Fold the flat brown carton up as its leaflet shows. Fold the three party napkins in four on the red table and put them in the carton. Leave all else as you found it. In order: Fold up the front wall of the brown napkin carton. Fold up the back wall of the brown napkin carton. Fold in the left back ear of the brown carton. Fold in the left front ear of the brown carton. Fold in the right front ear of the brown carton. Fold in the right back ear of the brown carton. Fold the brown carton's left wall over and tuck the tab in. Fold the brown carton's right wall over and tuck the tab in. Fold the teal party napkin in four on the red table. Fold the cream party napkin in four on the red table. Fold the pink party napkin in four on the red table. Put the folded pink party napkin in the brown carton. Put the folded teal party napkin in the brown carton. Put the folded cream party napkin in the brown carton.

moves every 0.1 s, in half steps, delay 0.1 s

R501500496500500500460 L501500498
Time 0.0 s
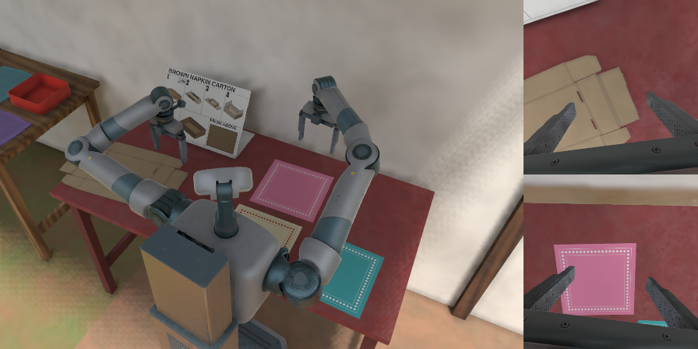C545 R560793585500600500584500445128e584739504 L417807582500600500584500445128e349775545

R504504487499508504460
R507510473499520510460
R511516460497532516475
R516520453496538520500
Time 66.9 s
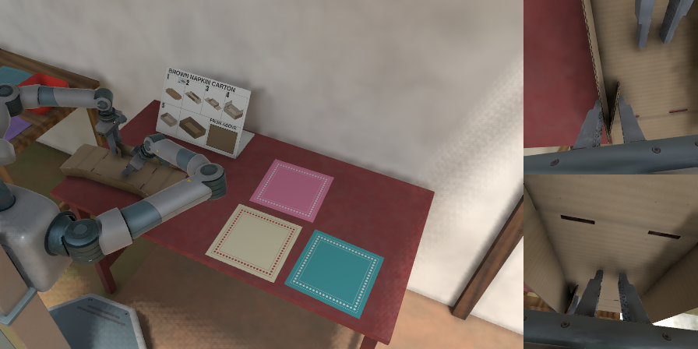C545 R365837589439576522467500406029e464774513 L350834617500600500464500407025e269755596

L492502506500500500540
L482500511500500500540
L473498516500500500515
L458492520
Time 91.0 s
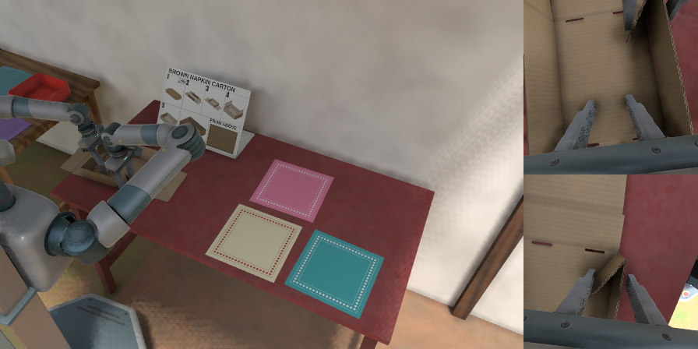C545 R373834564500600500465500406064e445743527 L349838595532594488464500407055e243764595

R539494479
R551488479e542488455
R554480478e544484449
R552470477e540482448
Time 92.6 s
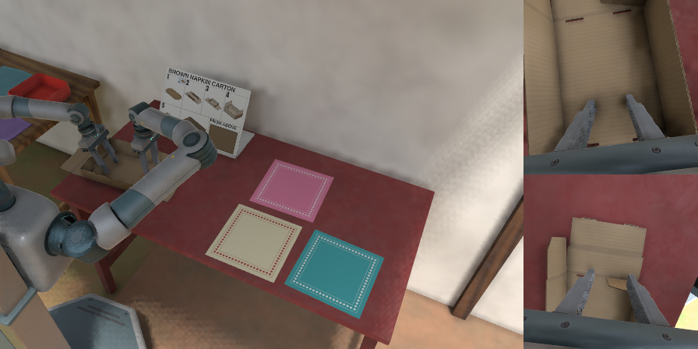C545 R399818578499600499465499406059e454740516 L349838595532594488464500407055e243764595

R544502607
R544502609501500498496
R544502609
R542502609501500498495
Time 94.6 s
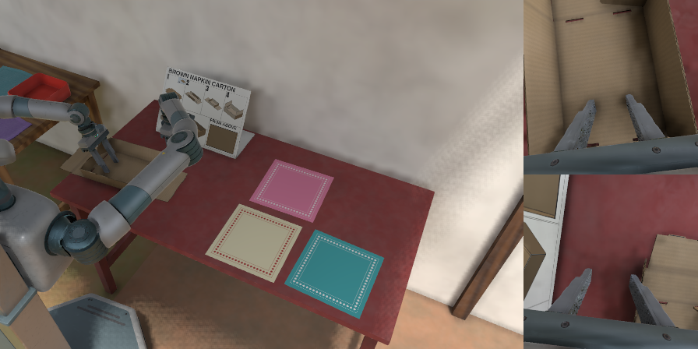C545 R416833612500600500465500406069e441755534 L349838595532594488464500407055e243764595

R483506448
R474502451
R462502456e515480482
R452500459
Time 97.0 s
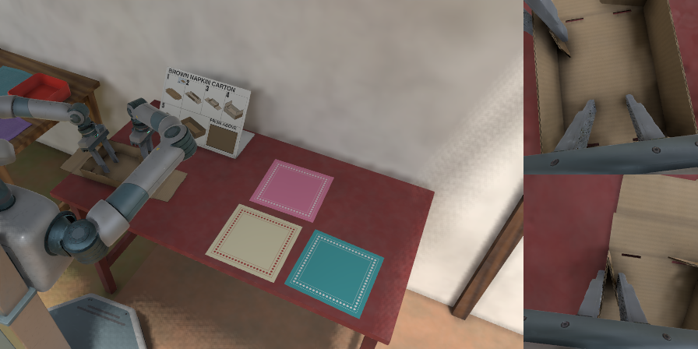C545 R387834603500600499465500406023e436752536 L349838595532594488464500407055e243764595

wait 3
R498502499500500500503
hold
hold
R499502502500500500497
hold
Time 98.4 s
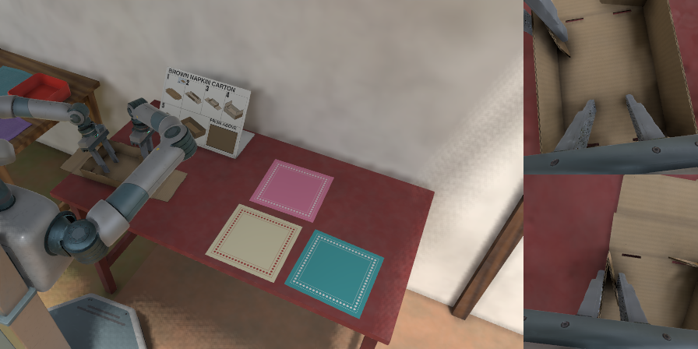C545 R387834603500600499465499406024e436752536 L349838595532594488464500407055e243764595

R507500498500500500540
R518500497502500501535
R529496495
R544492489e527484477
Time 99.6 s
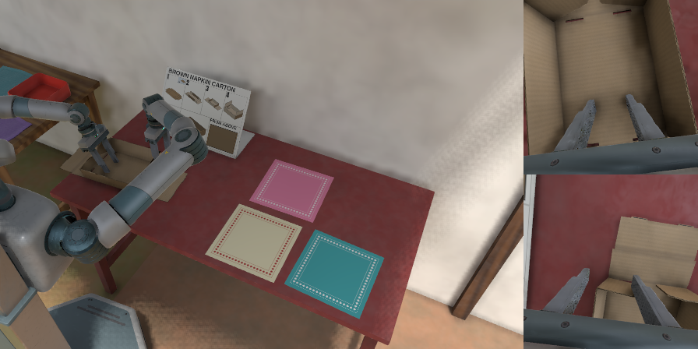C545 R405823599499600500465500406077e447745526 L349838595532594488464500407055e243764595

R466468470504500512492
R438484452508500520500
R422492443510500527493
R417494445509500530500
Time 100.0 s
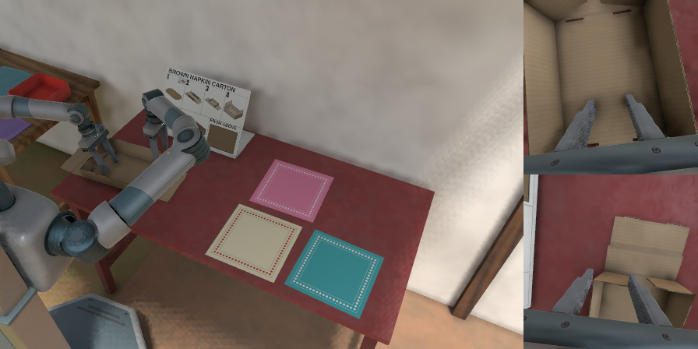C545 R400817594493600503465500406057e452744521 L349838595532594488464500407055e243764595

R418498454510500533500e540514463
R422504468510500533500
R427512480511500535500
R430522489511500535500
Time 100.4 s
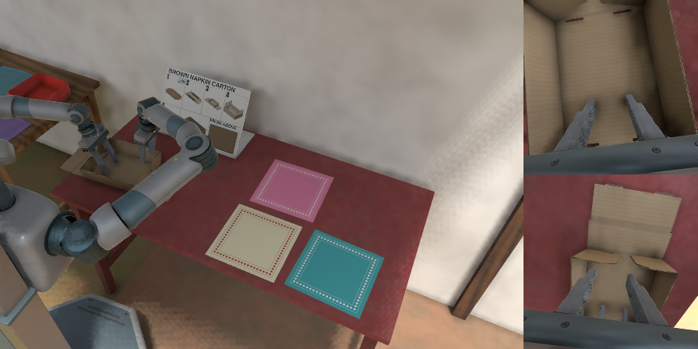C545 R387817587475596509465500406057e458748516 L349838595532594488464500407055e243764595

R434528497513500536500
R439536501513500536500
R442544504513500536500
R448558506512500533500
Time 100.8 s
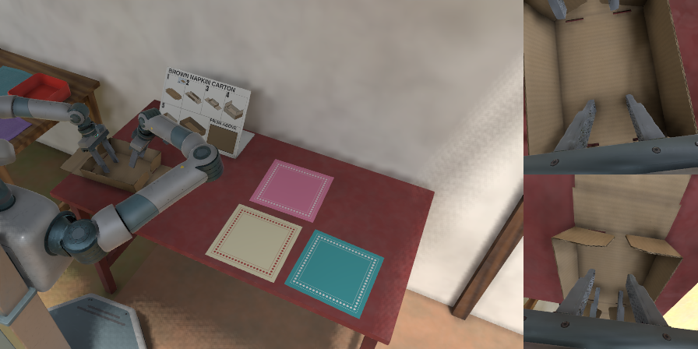C545 R377821587457589516465500406057e462758513 L349838595532594488464500407055e243764595

R454570506511500531500
R462570506510500527500
R473560506508500520500
R484540503
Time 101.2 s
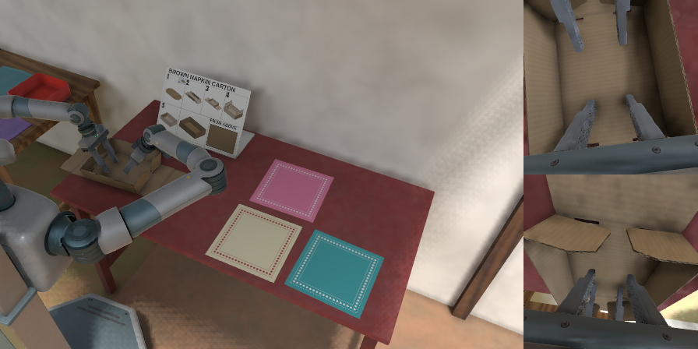C545 R370832588443579521465500406057e465771512 L349838595532594488464500407055e243764595

Re504512495
R497508501501500503500
hold
hold
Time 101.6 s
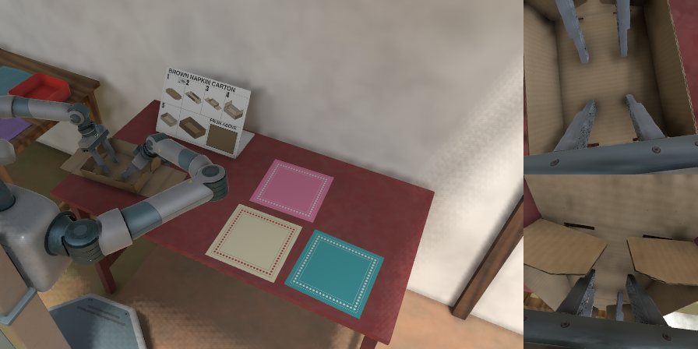C545 R368835588440577522465500406057e465773511 L349838595532594488464500407055e243764595

R498502499
R498506499
R498512499
R498516499
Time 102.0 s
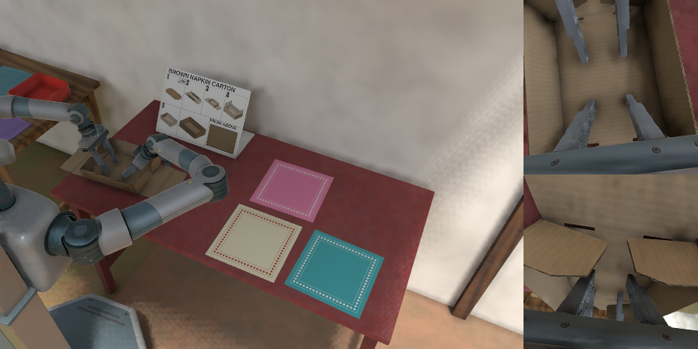C545 R368836588440577522465500406057e465773511 L349838595532594488464500407055e243764595

R498516499
R498514499
R498516499
R498520499
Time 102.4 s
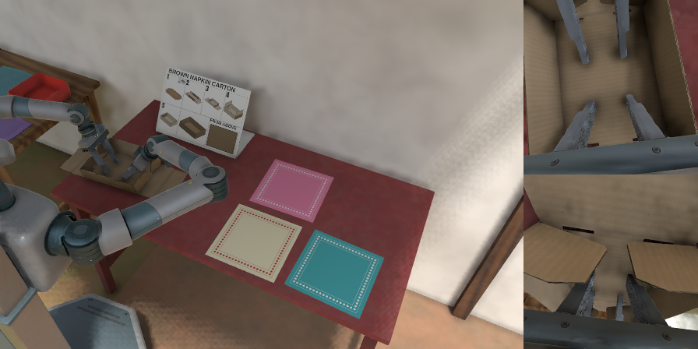C545 R368837588439576523465500406057e465774511 L349838595532594488464500407055e243764595

hold
R498522499
hold
hold
R498524499 L498500499500508500500
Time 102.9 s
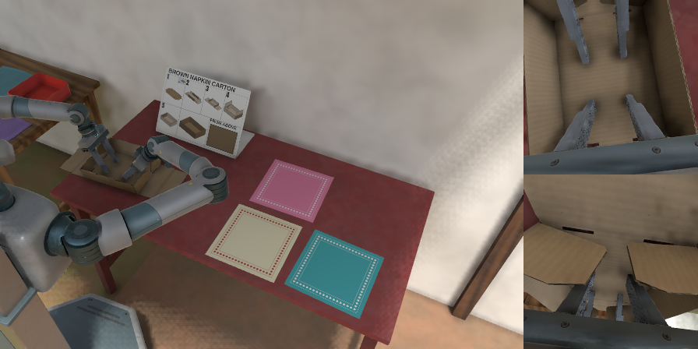C545 R369837588439576523465500406057e466775511 L349838595532594488464500407055e243764595

L497496497500516500500
L497484497500528500500
L497468497500532500497
L496452499498518499500
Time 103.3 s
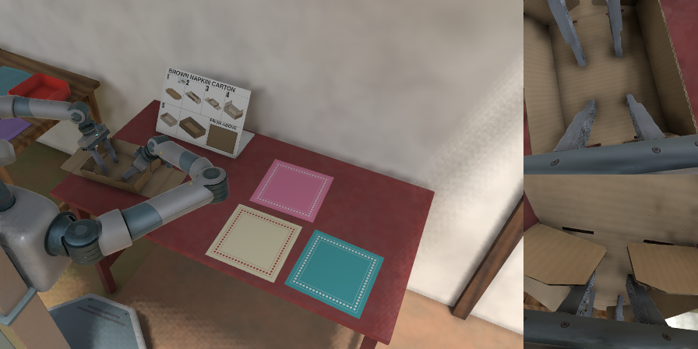C545 R369837588439576523465500406057e466775510 L348836595530594484453500412052e244764595

L493442502496498501500
L485432506495478503500e486452491
L480426510493466502495e477448488
L473426512493460502500e472442484
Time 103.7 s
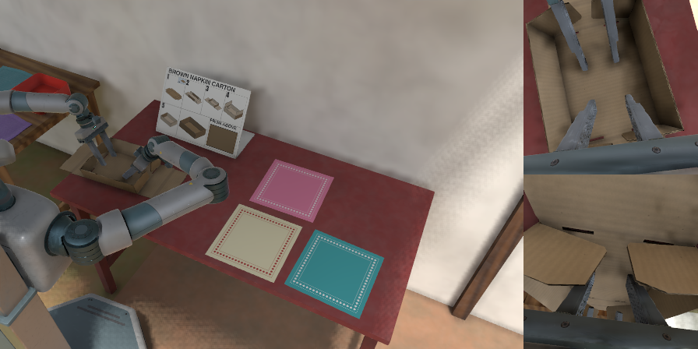C545 R369837588439576523465500406057e466775510 L347825595530594484459497409047e242758594

L468434513492458504500e468450483
L466450514491458503500
L463470515489460503500
L461486517487460502500
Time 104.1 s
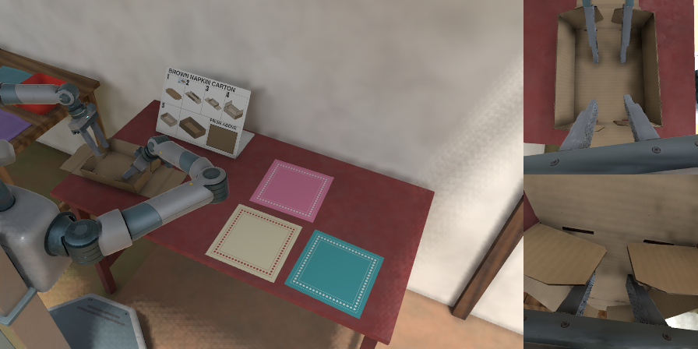C545 R369837588439576523465500406057e466775510 L343816597532594487479493403047e238753592

L456498517483462501497
L452504518481462500500
L447508520481462500500
L442510521481462500500
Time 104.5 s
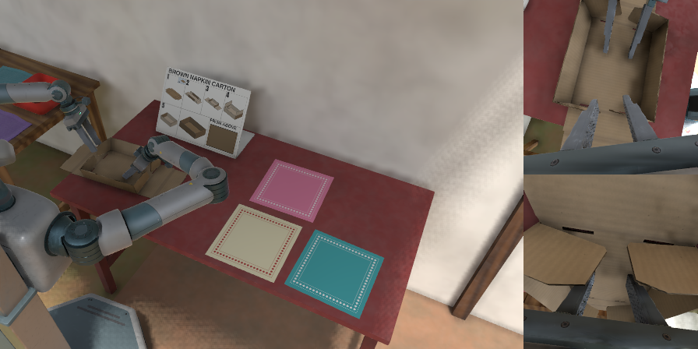C545 R369837588439576523465500406057e466775510 L335815601535592485503483402044e229754589

L440512522481462500500e442510479
L436514523480462498500e441510476
L432516526482462498500
L430518525481462500500
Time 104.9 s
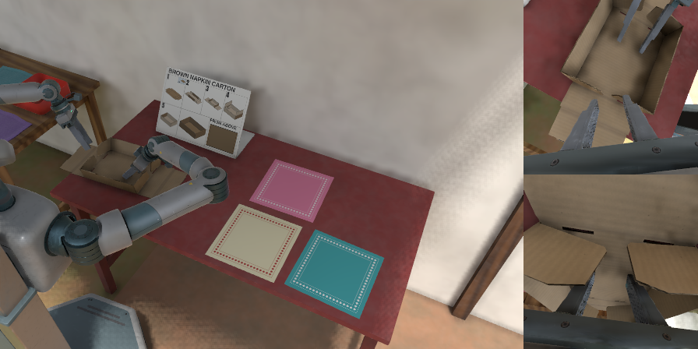C545 R369837588439576523465500406057e466775510 L325817604539590483524472407044e219756585

L430518525481462500500
L432520526479462499500
L432520526479462499500
L434522527481462500500
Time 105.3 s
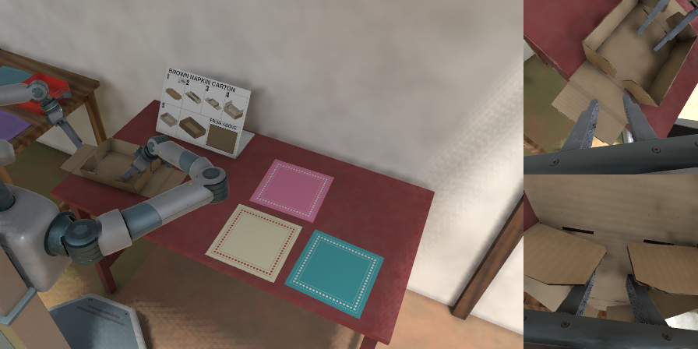C545 R369837588439576523465500406057e466775510 L314819608543588482543462418044e210759581

L435522525481462500500e454512472
L437526524479464499500e458512474
L437528524477464499500e462512475
L437536525477464499500
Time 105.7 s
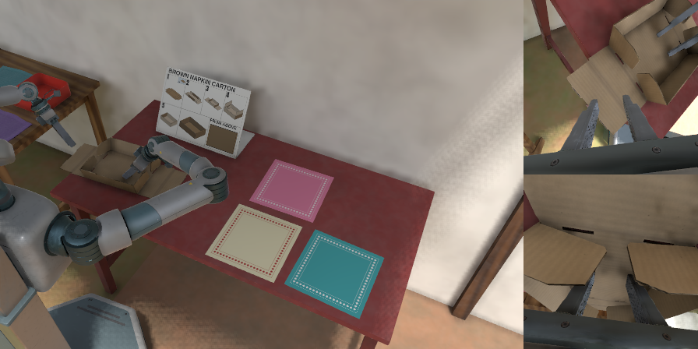C545 R369837588439576523465500406057e466775510 L304823612547586481559454434044e202762577

L435544525477464499500
L435554525477464499500
L440560522475466498500
L449568519475466500500
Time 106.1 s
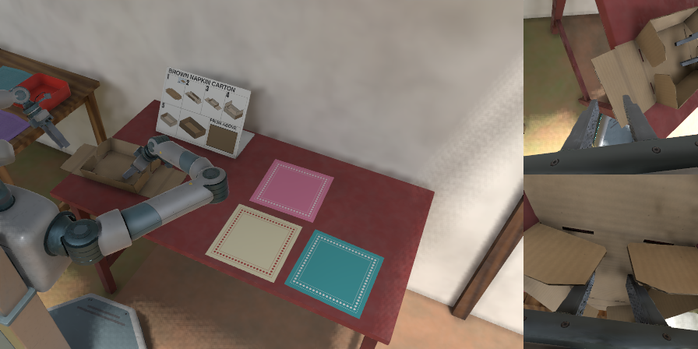C545 R369837588439576523465500406057e466775510 L294830616552583480570446453044e197767573

L466572514477468499500
L492578504483476501500e498524499
L517584493e511520510
L534576486496494501500
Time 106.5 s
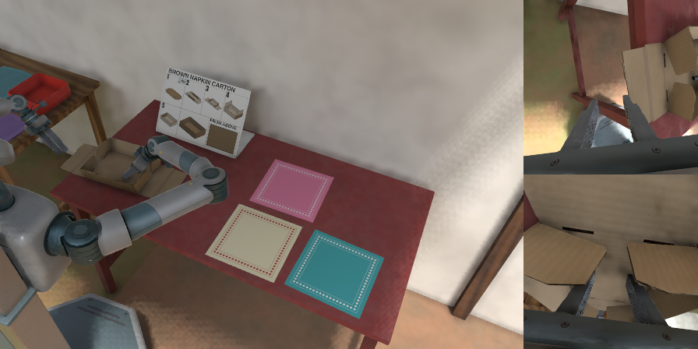C545 R369837588439576523465500406057e466775510 L291842617555581479575441470044e196771572

L539562485
L527540490
hold
hold
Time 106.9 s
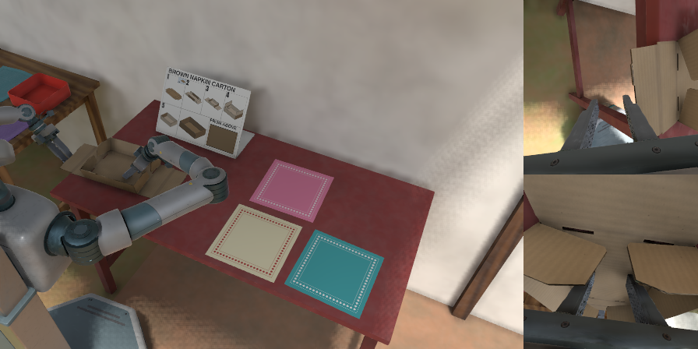C545 R369837588439576523465500406057e466775510 L296850615555581479576441471044e199774575

hold
hold
L507492498
L514480496
L516468495
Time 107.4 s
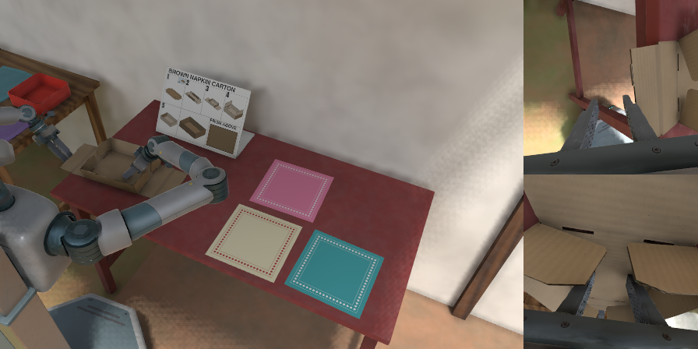C545 R369837588439576523465500406057e466775510 L297849615555581479576441471044e199774575

L512458496
L516444495
L521434492
L529426489e506458502
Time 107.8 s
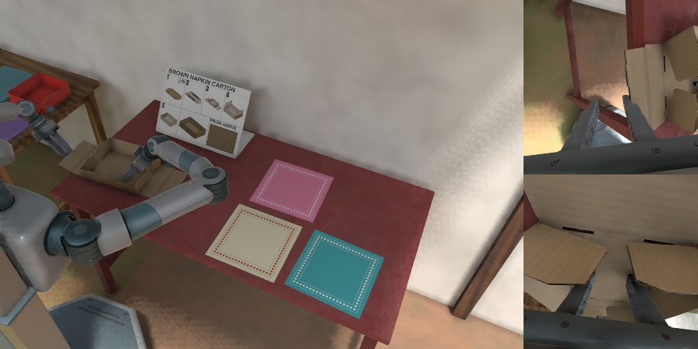C545 R369837588439576523465500406057e466775510 L299840614555581479576441471044e199770574

L536424487501500503500e513452506
L543424485505500510500e527446515
L546426482507500517500e539440521
L553426480510500527500
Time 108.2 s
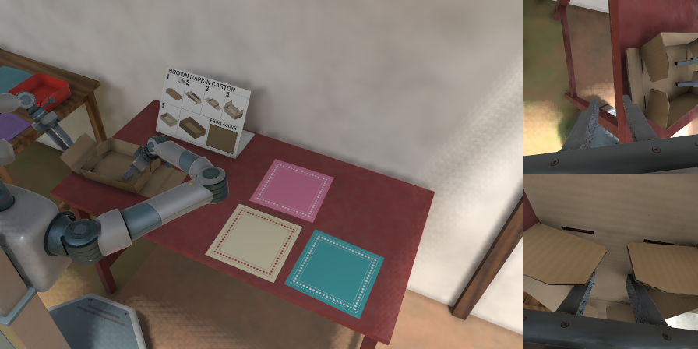C545 R369837588439576523465500406057e466775510 L305828612551584481578445470044e202763576

L556430478512500533500
L561436476513500536500
L565448475513500536500
L568462474511500529500
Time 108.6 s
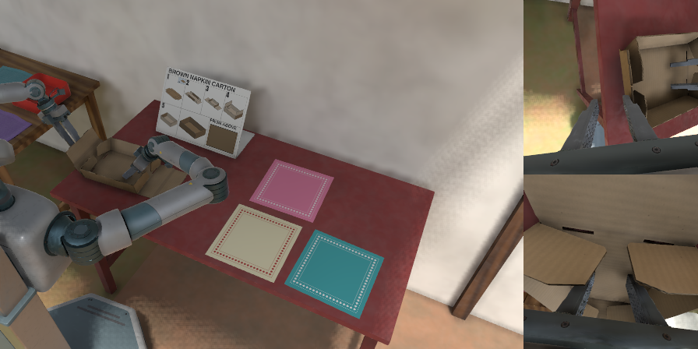C545 R369837588439576523465500406057e466775510 L315817608534593487587463467044e214750582

L565474475510500522500
L546486482
L527494490502500507500
hold
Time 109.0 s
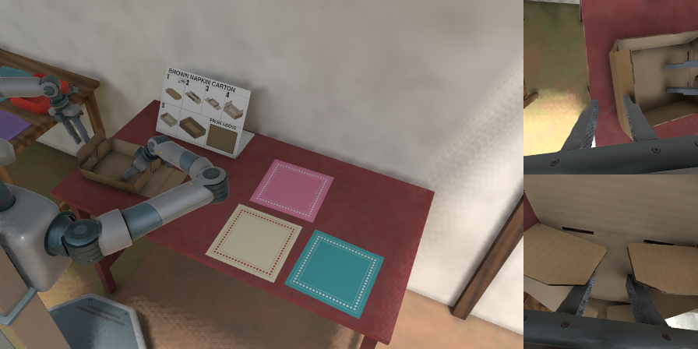C545 R369837588439576523465500406057e466775510 L323813605525597491590474466044e226743585

hold
hold
L512502496e510490501
L524504491e520488504
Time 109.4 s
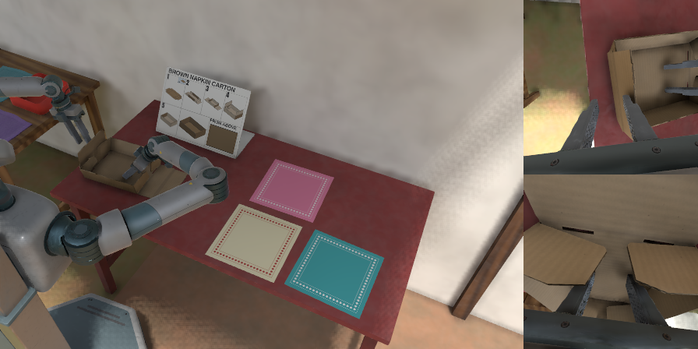C545 R369837588439576523465500406057e466775510 L324813605524597491590474466044e227742585

L534508486e529488508
L537512485e531492508
L536520487
L534526486
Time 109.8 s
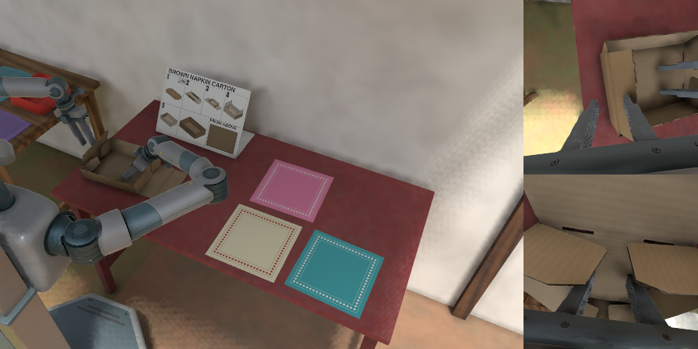C545 R369837588439576523465500406057e466775510 L330814603524597491590474466044e232741587

L532534487
L527538490
L520542492
L513540494
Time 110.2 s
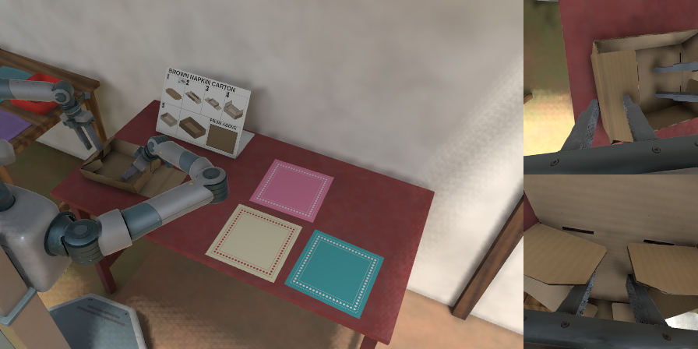C545 R369837588439576523465500406057e466775510 L335819601525597491590474466045e236743589

L508538496
L503532497
L500524500
hold
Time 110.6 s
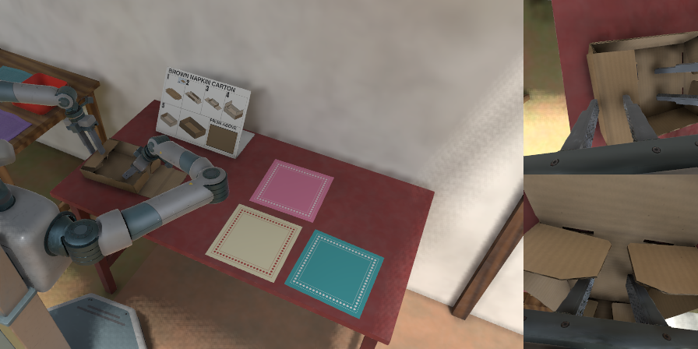C545 R369837588439576523465500406057e466775510 L336823600525596491590473466045e237745590

hold
hold
L496508501
L493504502
